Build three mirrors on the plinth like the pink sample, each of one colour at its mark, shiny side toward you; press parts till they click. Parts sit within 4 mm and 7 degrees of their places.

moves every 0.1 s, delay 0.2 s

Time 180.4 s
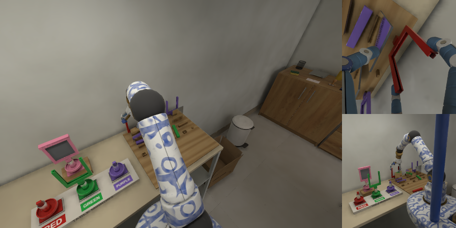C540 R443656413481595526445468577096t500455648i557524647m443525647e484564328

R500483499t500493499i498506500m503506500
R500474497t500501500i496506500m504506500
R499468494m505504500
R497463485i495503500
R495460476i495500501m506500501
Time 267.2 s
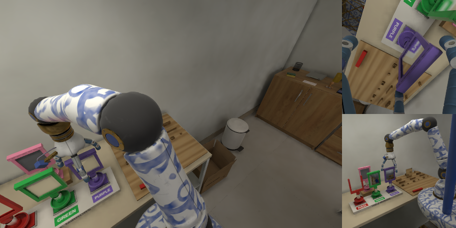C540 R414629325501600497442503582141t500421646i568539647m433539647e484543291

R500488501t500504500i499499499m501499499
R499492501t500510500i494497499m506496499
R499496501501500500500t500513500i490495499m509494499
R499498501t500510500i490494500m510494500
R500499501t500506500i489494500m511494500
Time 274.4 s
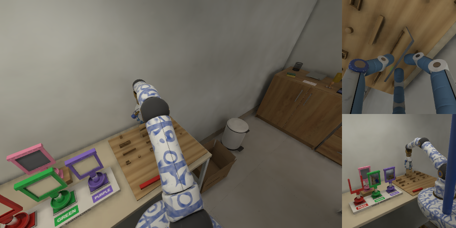C540 R458662416500600499442500581020t500482647i516509646m484509646e486579342

R500502500
hold
Rt500503500i498499500m502499500
Rt500505500i496498500m504498500
Rt500505500
Rt500505500i496498500m504498500
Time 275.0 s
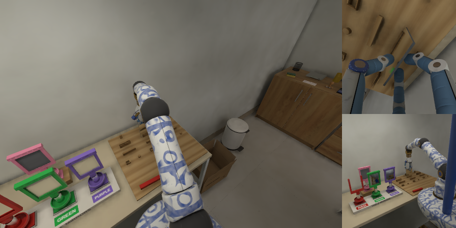C540 R458664416500600500442500581020t500482647i516509646m485509646e486580342

Rt500505500i496498500m504498500
Rt500505500i496498500m504498500
Rt500500499i496497500m504497500
Ri496497500m505497500
Rt500499499i495496499m500499499
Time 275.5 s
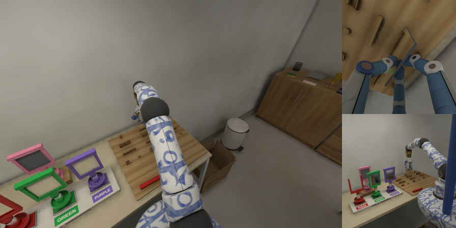C540 R458664416500600500442500581008t500489647i511507647m490507647e486580342

Ri495496500
Rt500504499i497497498m504497498
Rt500508496i493495494m510494495
Rt500512494i488492491m515491492
Rt500512494i488492491m514491491
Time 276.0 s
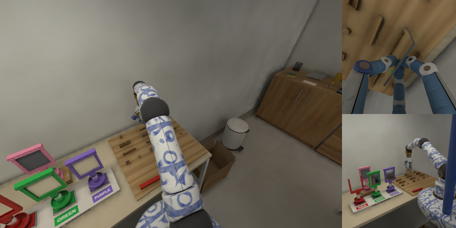C540 R458664416500600500442500581004t500487647i506504648m491505646e486580342

R500498500t500511495
R500493500t500510495m512492492
R500486500
R500480499
R499476498
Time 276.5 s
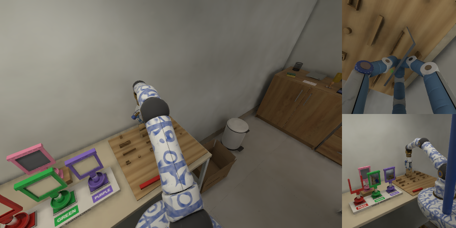C540 R458663416500600500442500581001t500489646i506504646m495504646e486580342

R496479493500500499500
R491485486
R486490479
R483494473499500500500
R483498472498499499500
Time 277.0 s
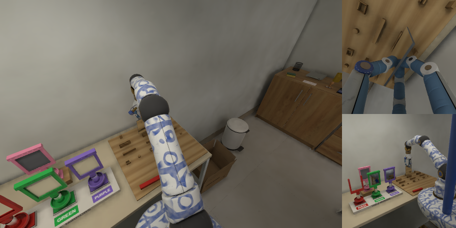C540 R456653413500600500442500581001t500489646i506504646m495504646e486574338

R485501476
R488502482
R491501488
R496500494
R499500498
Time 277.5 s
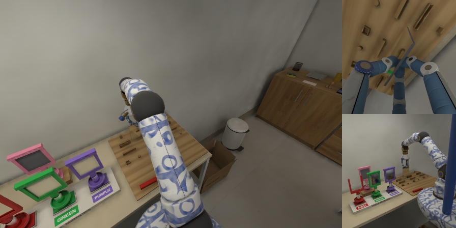C540 R448652400501600499441502581001t500489646i506504646m495504646e483566331

hold
hold
B500502500
B500509500
B500517500
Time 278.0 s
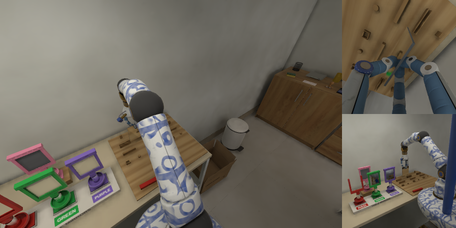C540 R447652398501600498441502581001t500489646i506504646m495504646e482566330

B500525500
B500533500
B501540500
B501546500
B501550500
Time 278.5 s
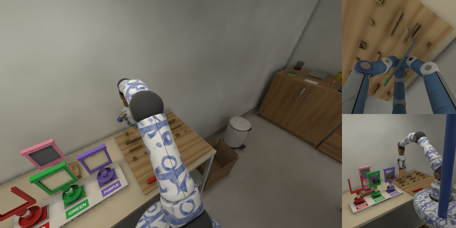C540 R447652398501600498441502581001t500489646i506504646m495504646e484566331

B500552500
B500553500
B500553500
B501550501
B501545501
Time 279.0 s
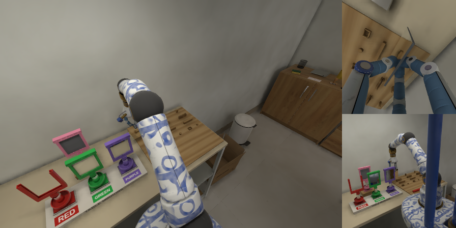C540 R447652398501600498441502581001t500489646i506504646m495504646e483566330

B500541500
B500534500
B500526500
B500518500
B500509500
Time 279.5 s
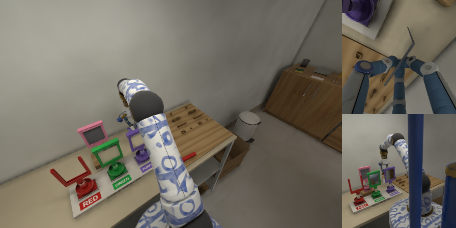C540 R447652398501600498441502581001t500489646i506504646m495504646e484566331

hold
hold
hold
hold
hold
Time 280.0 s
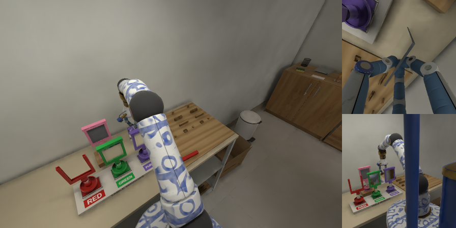C540 R447652398501600498441502581001t500489646i506504646m495504646e482566330

R500491496
R499482491
R498472483
R497465476
R495460469
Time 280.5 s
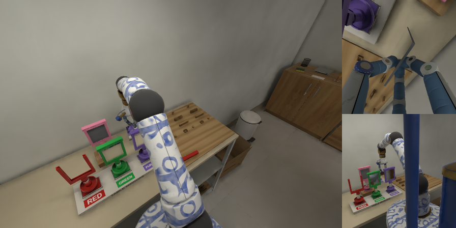C540 R446647396501600498441502581001t500489646i506504646m495504646e483564328

R492458466
R489457465
R487458465499501499500
R485459465
R482460465
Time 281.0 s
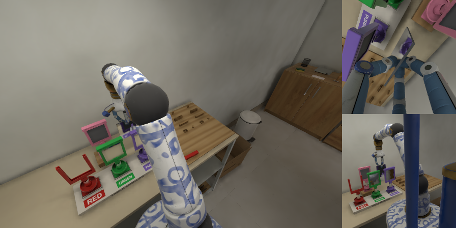C540 R442625379501600499441501581001t500489646i506504646m495504646e486551313

R478461466500500500500
R475463466
R471466466
R468468466499501499500
R466474466
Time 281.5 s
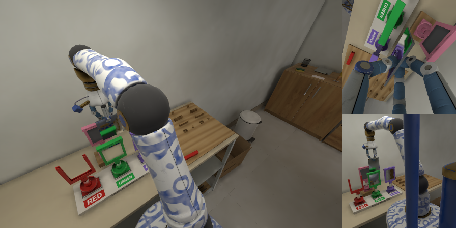C540 R431604360501600500442501581001t500489646i506504646m495504646e487546302

R463479465
R462487463500501500500
R463496463
R470507466
R478515473
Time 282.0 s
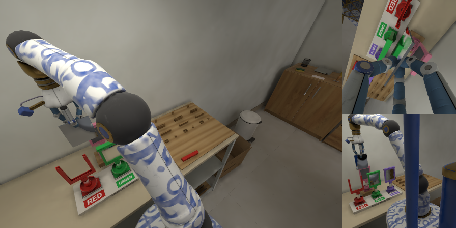C540 R411593340503600500443502582001t500489646i506504646m495504646e478548299

R487516483
R494514491
R498509497
hold
hold
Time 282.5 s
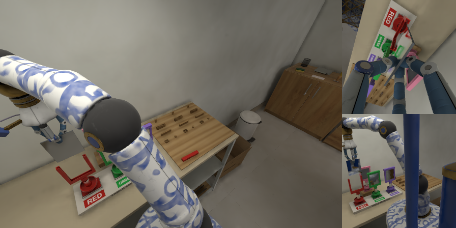C540 R403600330503600499443502582001t500489646i506504646m495504646e474549295

hold
R498502496
R496505493
R497506494499500499500
R499506497
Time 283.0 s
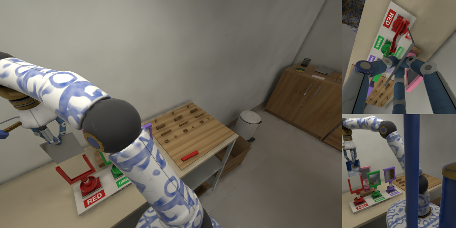C540 R402601329503600499443502582001t500489646i506504646m495504646e474549295

R499506499
R500505500
R500505500
R500505500
R500507500
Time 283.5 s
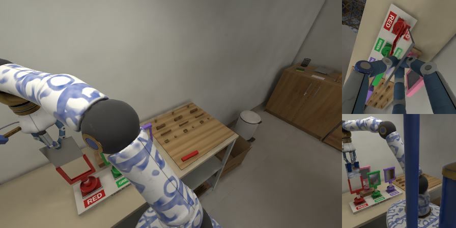C540 R401604327503600498443503582001t500489646i506504646m495504646e473549295

R500510500
R501514500
R500517500
R500519500
R500520500
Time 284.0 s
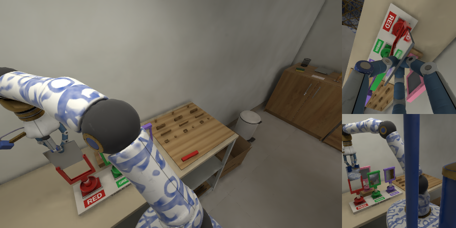C540 R401610327504600498443503582001t500489646i506504646m495504646e474549295

R500521501
R500522501
R500523500
R500522499
R500519500
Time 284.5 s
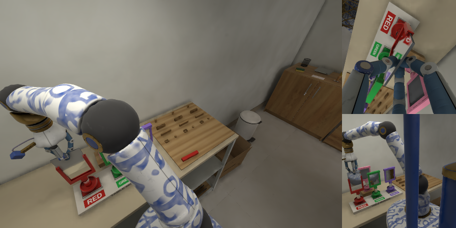C540 R401622327504600498443503582001t500489646i506504646m495504646e473549295

R500517500
R501515500
R500511500
R500506500
R500503500
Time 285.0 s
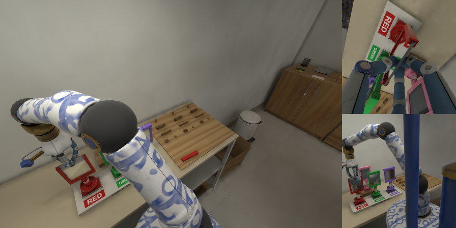C540 R402632327504600498444503582001t500489646i506504646m495504646e472550296

hold
Ri488493492
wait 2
Rt500505497i494496496m506496496
Rt500499500i500499500m501500500
Ri501500500m499500500
Rt500499500i501501500m498501500
Rt500499500i502501500
Rt500498500i502501500m498501500
Rt500494500i507504500m493504500
Rm493503501
